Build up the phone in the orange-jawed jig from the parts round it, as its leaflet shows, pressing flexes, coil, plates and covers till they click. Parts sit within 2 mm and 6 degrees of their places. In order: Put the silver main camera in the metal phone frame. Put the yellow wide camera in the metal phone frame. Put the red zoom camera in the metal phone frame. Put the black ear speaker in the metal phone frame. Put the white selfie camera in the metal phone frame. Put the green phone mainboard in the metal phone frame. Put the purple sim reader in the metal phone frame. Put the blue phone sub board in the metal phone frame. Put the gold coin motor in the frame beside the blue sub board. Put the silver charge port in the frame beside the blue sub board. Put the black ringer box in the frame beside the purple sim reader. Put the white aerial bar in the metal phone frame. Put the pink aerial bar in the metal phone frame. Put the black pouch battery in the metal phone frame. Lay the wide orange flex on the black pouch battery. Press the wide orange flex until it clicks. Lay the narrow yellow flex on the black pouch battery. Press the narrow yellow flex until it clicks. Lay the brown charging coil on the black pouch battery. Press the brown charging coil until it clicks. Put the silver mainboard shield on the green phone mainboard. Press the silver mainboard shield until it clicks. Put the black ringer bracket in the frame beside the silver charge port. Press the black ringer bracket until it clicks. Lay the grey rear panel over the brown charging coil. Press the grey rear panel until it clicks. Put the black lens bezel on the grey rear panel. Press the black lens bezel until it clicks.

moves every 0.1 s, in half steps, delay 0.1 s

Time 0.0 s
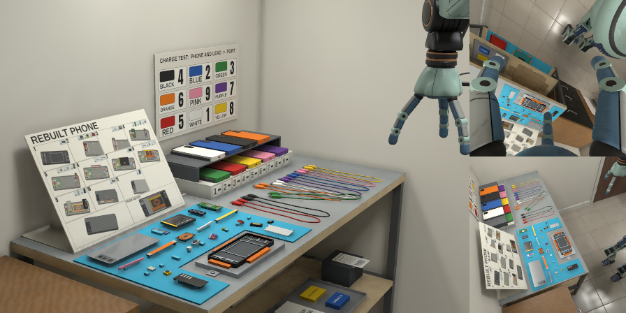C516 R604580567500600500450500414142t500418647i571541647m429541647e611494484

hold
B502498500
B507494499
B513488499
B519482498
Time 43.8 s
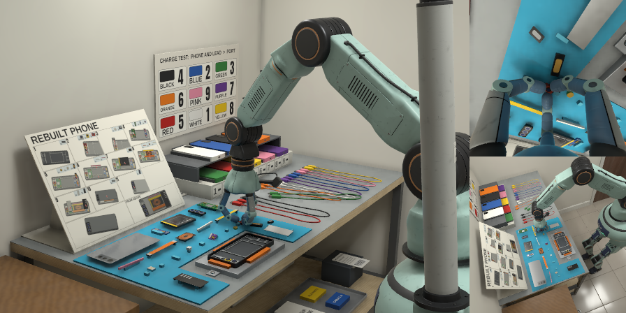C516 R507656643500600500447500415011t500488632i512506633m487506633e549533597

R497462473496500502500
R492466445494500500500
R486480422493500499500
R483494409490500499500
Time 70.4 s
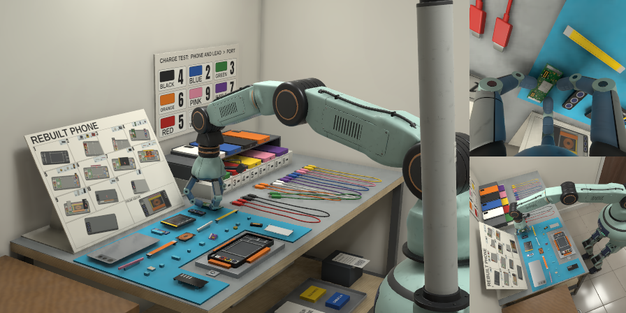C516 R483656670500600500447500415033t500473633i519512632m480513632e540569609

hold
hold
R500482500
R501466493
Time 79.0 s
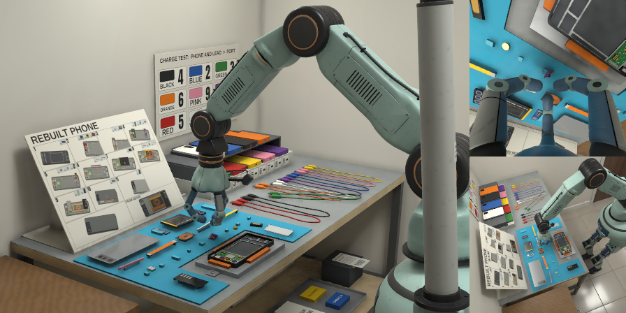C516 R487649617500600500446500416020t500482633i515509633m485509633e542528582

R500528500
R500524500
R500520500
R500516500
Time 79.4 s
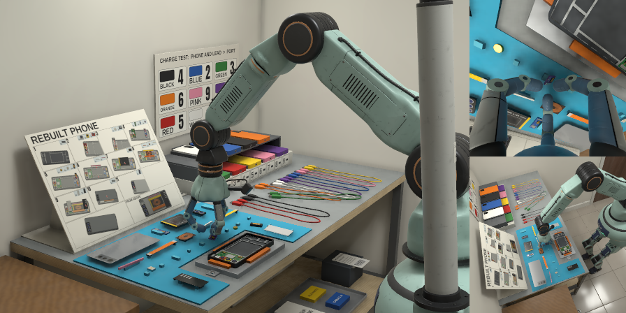C516 R487655617500600500446500416020t500482633i515509633m485509633e540531583

R500510500
R500504500
hold
R497500495
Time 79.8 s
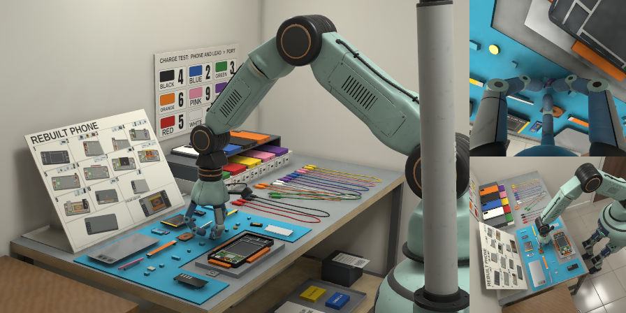C516 R487656617500600500446500416020t500482633i515509633m485509633e539532584

R496500489
R495500488
R496500489
hold
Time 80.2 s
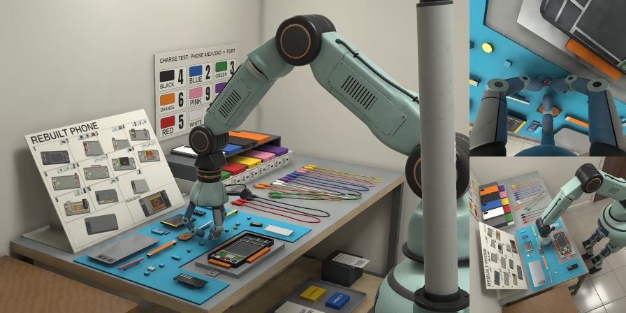C516 R487656615500600500446500416020t500482633i515509633m485509633e539532583

hold
R498500499
hold
hold
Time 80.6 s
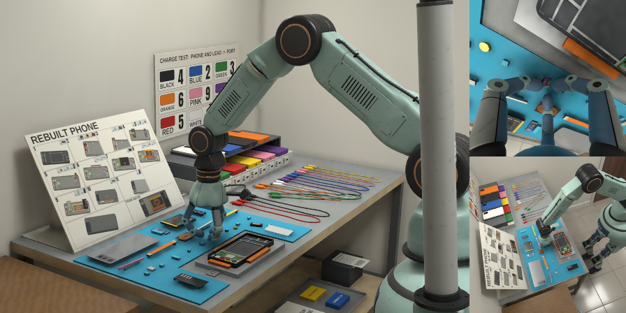C516 R486656614500600500446500416020t500482633i515509633m485509633e539532582

hold
hold
R498500496
R499500492
R499500489
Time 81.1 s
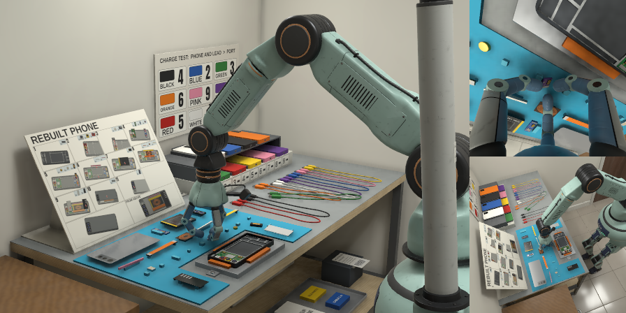C516 R486656614500600500446500416020t500482633i515509633m485509633e539532582

R499500489
R499500492499500502500
R501500498
R502498504500500500500
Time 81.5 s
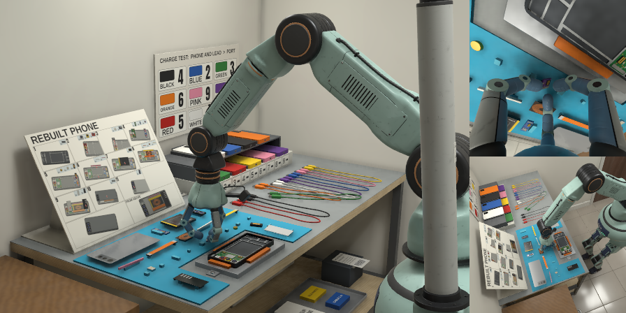C516 R486656612499600500447499415020t500482633i515509633m485509633e539531581

R502498507
hold
hold
hold
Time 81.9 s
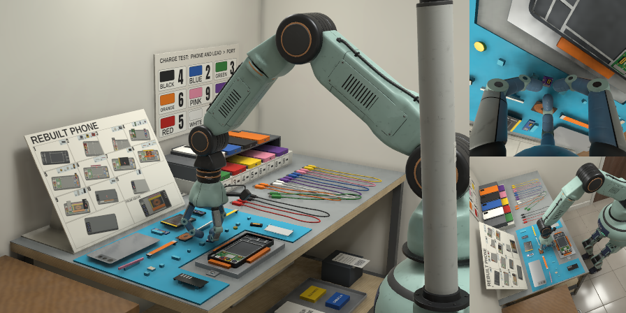C516 R486656613500600500447500415020t500482633i515509633m485509633e539531582

R500486500500508500500
R502472501500520500500t500499500i501500500m499500500
R502468501500538500500
R502470501500556500500
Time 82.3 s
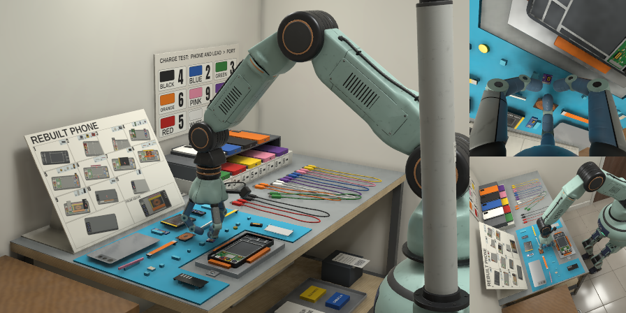C516 R486652613500600500437500422020t500482633i516509633m484509633e541528581

R507478501500566500500
R511486502500568500500
R509496502500560500500
R506506502500546500500
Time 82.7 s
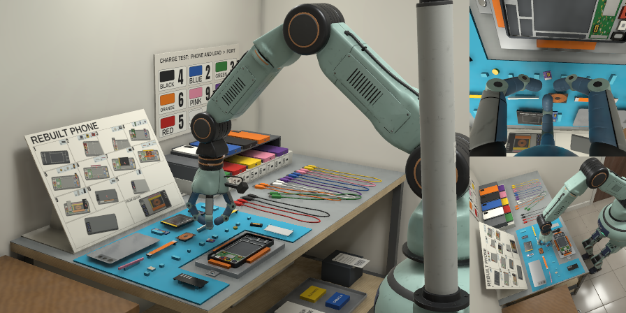C516 R488648613500600500408500461021t500481633i516509633m484509633e543526580

R504506501500524500500
hold
hold
R500500500500500500500
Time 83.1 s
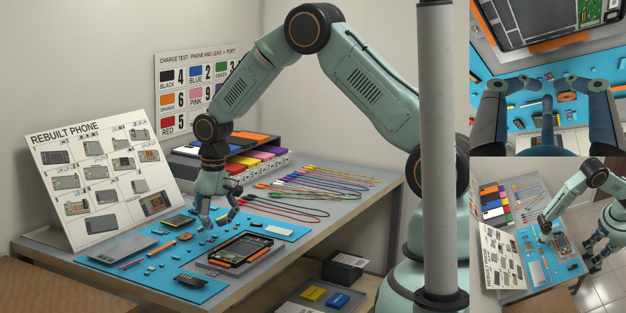C516 R489649613500600500403500476021t500481633i516509633m484509633e543526580

hold
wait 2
R499514502499502504500
R499526502496506507500
R499528502496506507500
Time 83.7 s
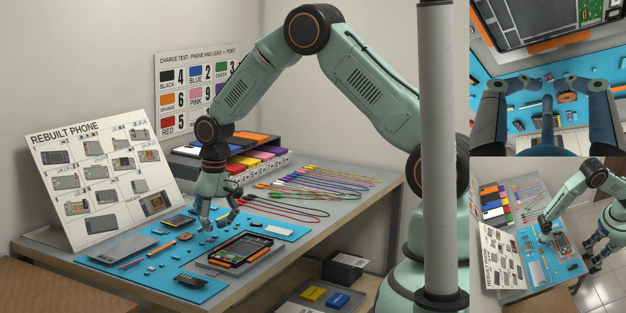C516 R489652613497600499402497478021t500481633i516509633m484509633e542527581

R499526502499506507500
R499522502
R498520499500502503500
R498516499499500502500
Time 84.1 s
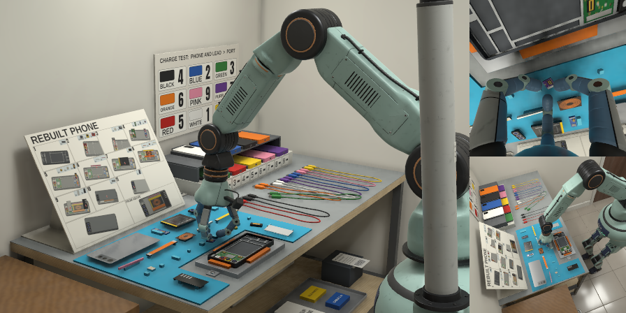C516 R488657614493600499402493481021t500481633i516509633m484509633e541529583

R500510500
R500504500
hold
Rt500505500i496498500m505498500
hold
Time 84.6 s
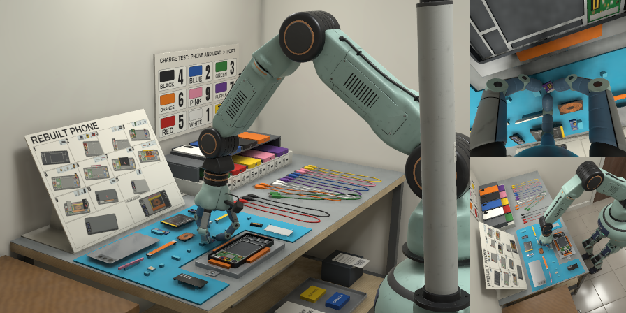C516 R488658613493600498402493481019t500483633i516509633m485509633e541530583

Rt500505500i495498500m505497500
Rt500500499i499499499m501499499
Rt500502498i496498497m503498497
hold
hold
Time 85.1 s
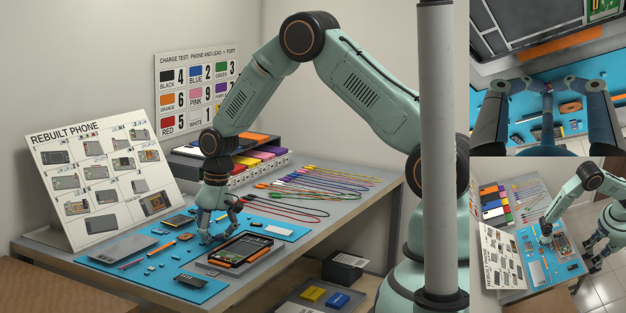C516 R488658613493600498402493481016t500485633i514508633m486508633e541530583

Rt500502499i497498498
hold
hold
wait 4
R500482500502502501500
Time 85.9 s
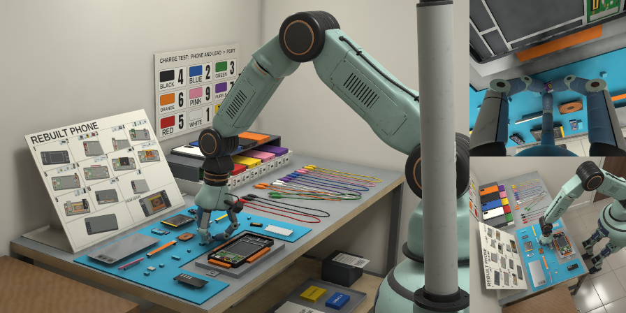C516 R488658613493600498402493481016t500485633i514508633m486508633e541530583

R506464500506506502500
R529458494513512503500
R556464487520516501500
R577478484524520502500
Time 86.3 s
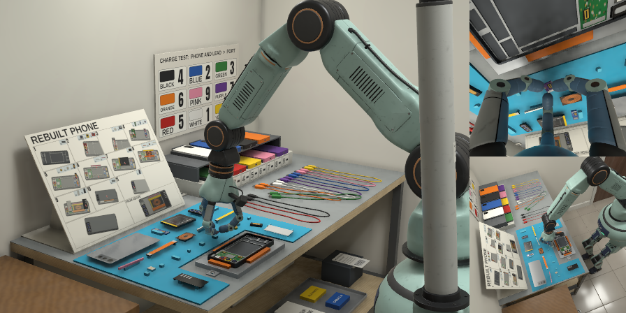C516 R494650613491599508401492488015t500485633i514508633m486508633e547521578

R585494484524522505500
R567504487522520505500
R543510490517514504500
R521508494509508502500
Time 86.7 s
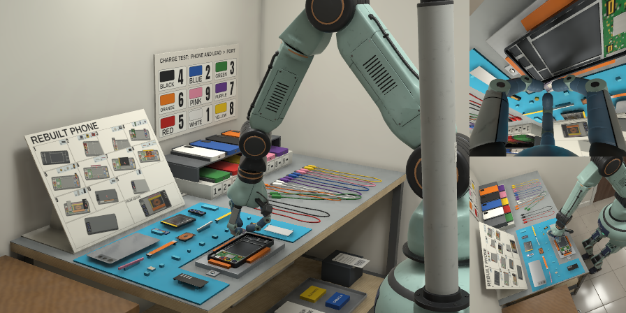C516 R509650610489596525401489501015t500485633i514508633m486508633e553514573

hold
hold
hold
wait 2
Ri496499497
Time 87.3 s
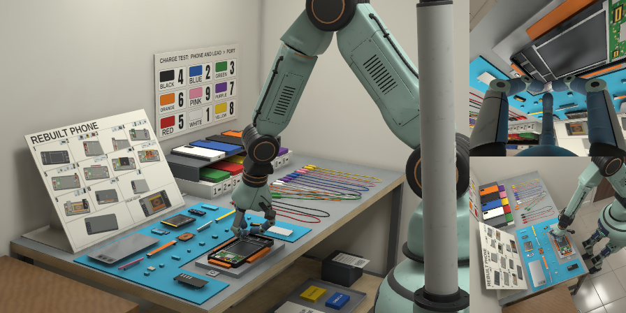C516 R510650610489596526401489502016t500484633i514508633m486508633e553514573

hold
hold
R498508499500500497500
R498514499498500496500
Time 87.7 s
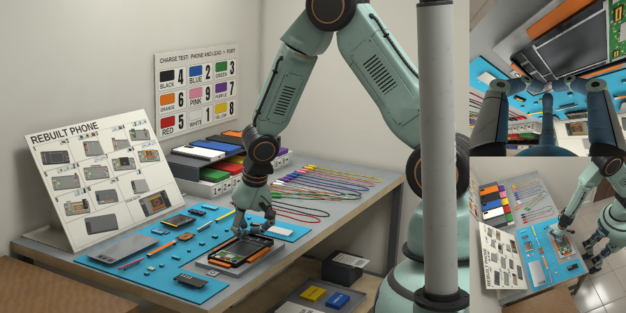C516 R510651610490596526401489502016t500484633i514508633m486508633e552514573

R498514499498500496500
R500512500497502497500
R500510500
R500506500
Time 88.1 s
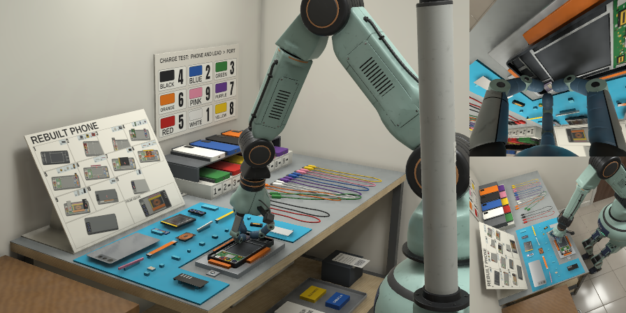C516 R510654610493597524400492503016t500484633i514508633m486508633e550516574

R501502498
R503502497
hold
R500500497
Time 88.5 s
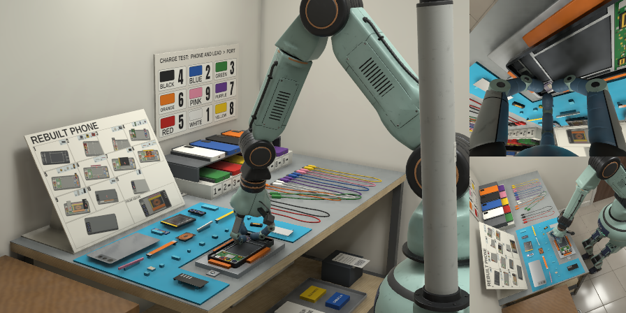C516 R510654609492597525400491503016t500485633i514508633m486508633e550516574

hold
hold
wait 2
Rt500501499i498499499m502499499
Rt500501500i499500500m501500500
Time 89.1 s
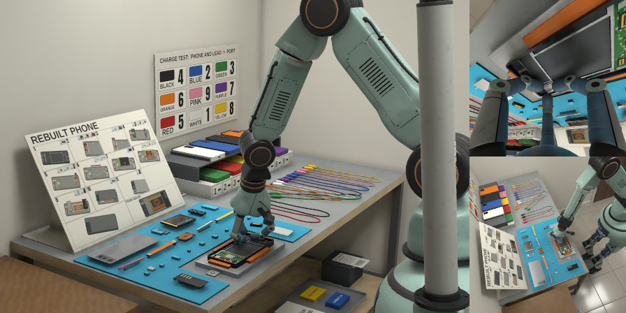C516 R510654609492597524400491503016t500484633i514508633m486508633e550516574

Rt500498500i502501500m498501500
R500498500t500496500i503502500m497502500
R500496500
hold
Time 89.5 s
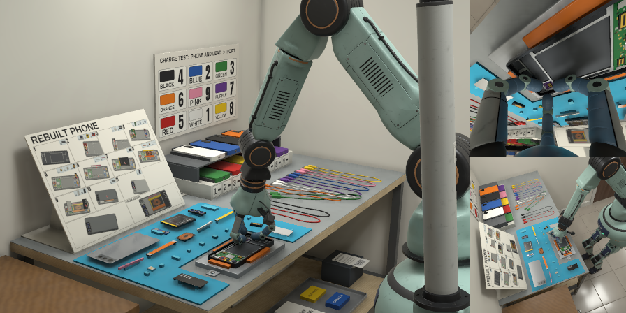C516 R510654609492597524400491503021t500481633i516509633m484509633e550516574

hold
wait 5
R492478503
R479460506497498500500t500502499m501500499
R449470514492498503500i499499500m501499500
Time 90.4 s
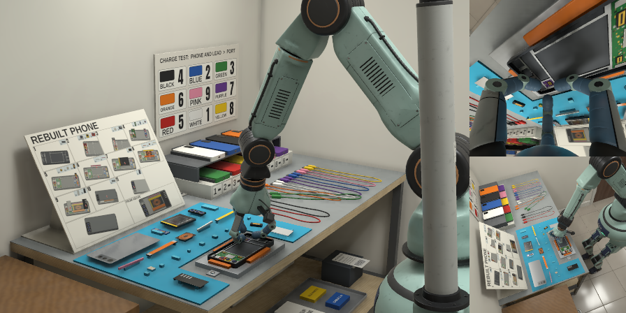C516 R509650610492597524400491503023t500481633i517510633m483510633e552514572

R414488523489500506500t500501500
R399498529489500506500
R394500530488498508500
R394500530484498510500
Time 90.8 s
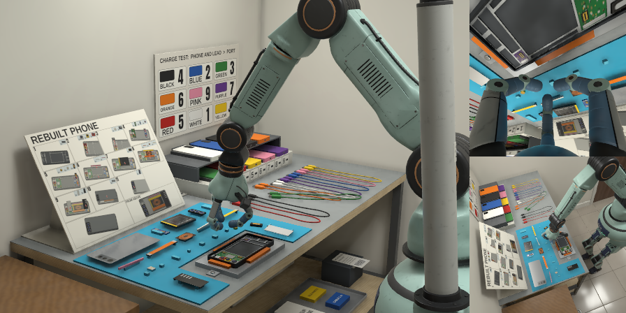C516 R490648614489598517401488503021t500482633i516509633m484509633e545521577

R397500530484498510500
R399500532487498510500
R407500528489498509500
R427500524491500508500
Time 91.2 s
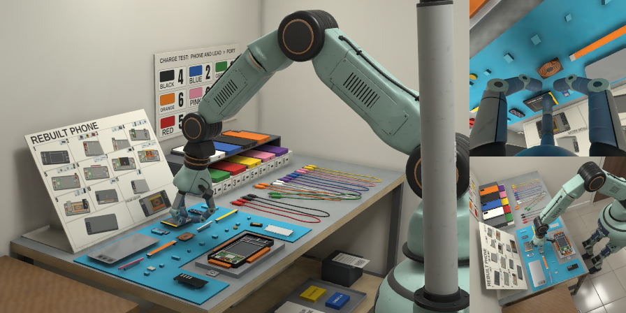C516 R467648620483598505402483503020t500482633i516509633m484509633e537534583

R449500517492500506500
R474500509
hold
hold
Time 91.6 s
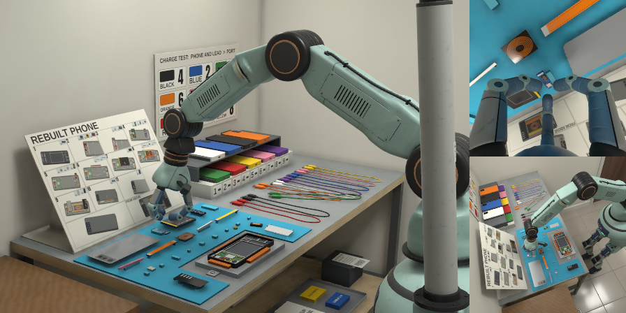C516 R457648623480598500402480504020t500482633i516509633m484509633e534540585

hold
hold
hold
hold
R500514497
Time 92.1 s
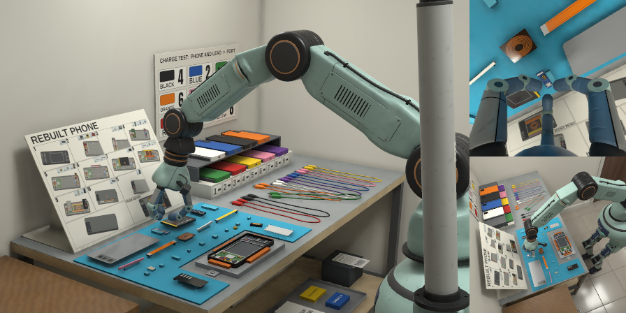C516 R457648623479598501402479504020t500482633i516509633m484509633e534540585

R501528493
R501532493
R502526494
R501522496
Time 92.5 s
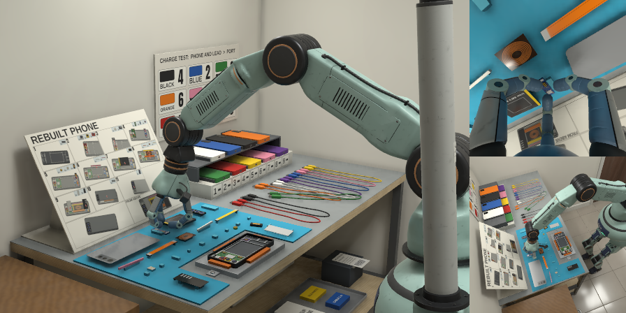C516 R458654622479598501402479504020t500482633i516509633m484509633e532543585

R500520497
R500516500
R500510500
hold
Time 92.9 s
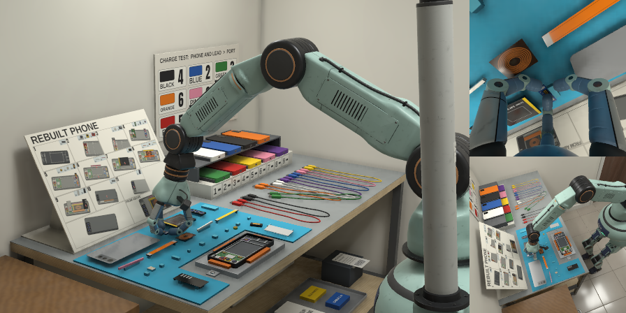C516 R458657621479598501402479504020t500482633i516509633m484509633e531544585

hold
R495500503
R489500506
R487500510
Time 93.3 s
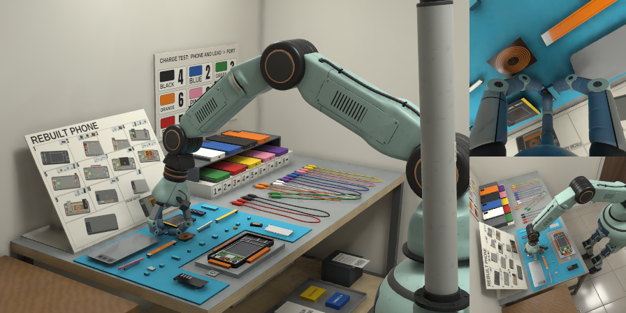C516 R457657622479598501402479504020t500482633i516509633m484509633e531546586

R487500510
R488502508
R487500510
R487500510
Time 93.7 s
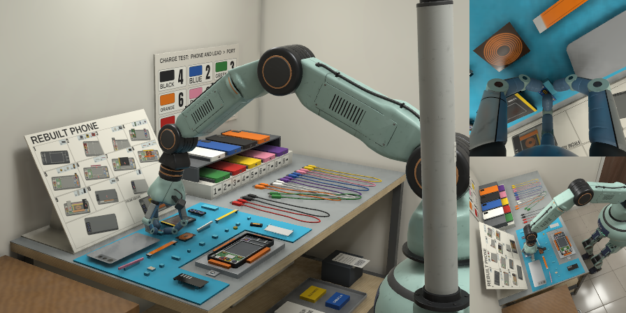C516 R454657624479598501402479504020t500482633i516509633m484509633e530549587

R488502508
hold
hold
R501498498
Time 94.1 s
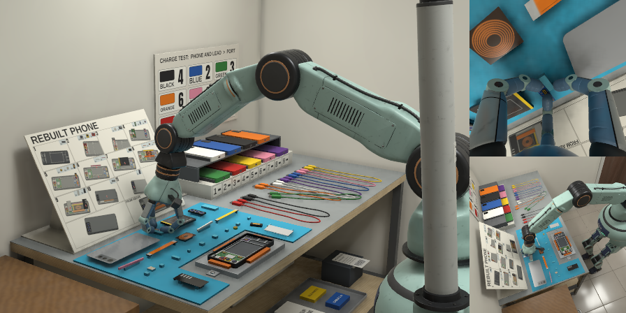C516 R452657625480598501402479504020t500482632i516509633m484509633e529550587

R501496498
hold
hold
hold
R505478504502502494500
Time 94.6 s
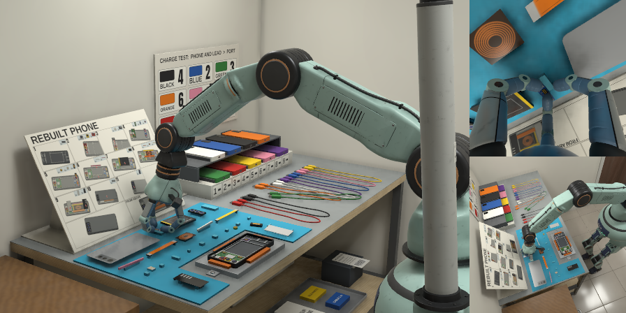C516 R452657625479598501402479504020t500482633i516509633m484509633e529550587

R511460509505504488500
R526470528511508475500
R542494544516510463500
R532514536519510463500
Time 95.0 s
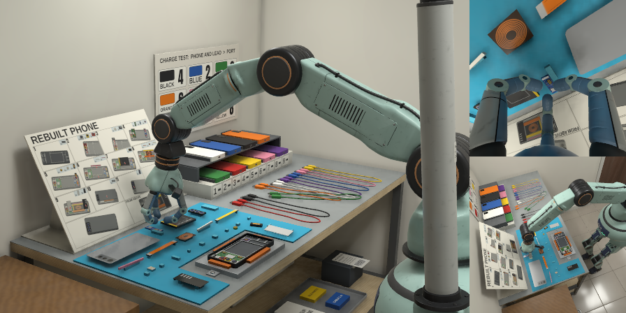C516 R457651629493599507401493507020t500482633i516509633m484509633e528551586

R516524519516510469500
R506520505511506481500
R503508503
R505500504
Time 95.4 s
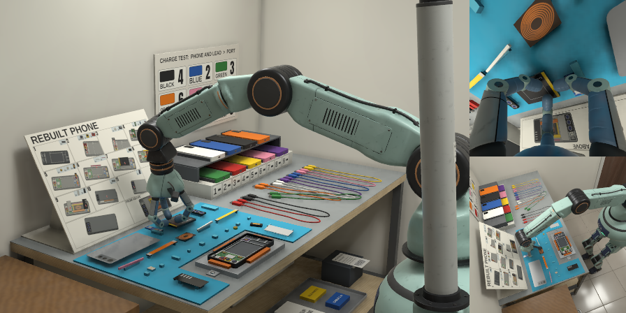C516 R461655633512598517401510513020t500482633i516509633m484509633e525559586

R506502508
R505502510
R508500509
R508500509
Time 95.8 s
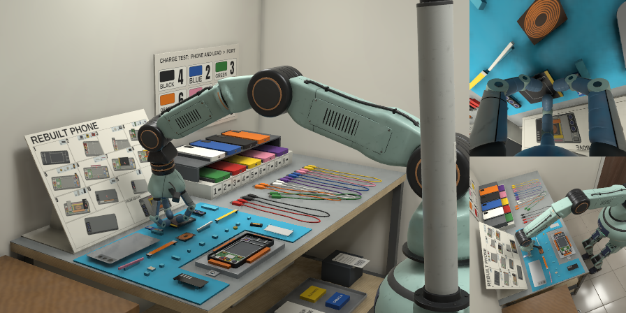C516 R462655635512598517401510513020t500482633i516509632m484509633e525559586

R508502509
R505502507i499500500
R502500501
R498498499
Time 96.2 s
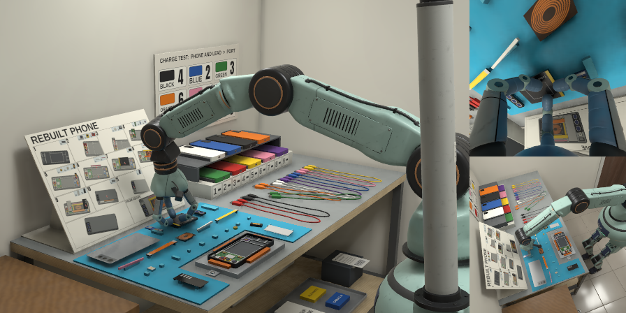C516 R463655637512598517401510513020t500482633i516509632m484509633e526559587

R497498497
hold
hold
R500498500
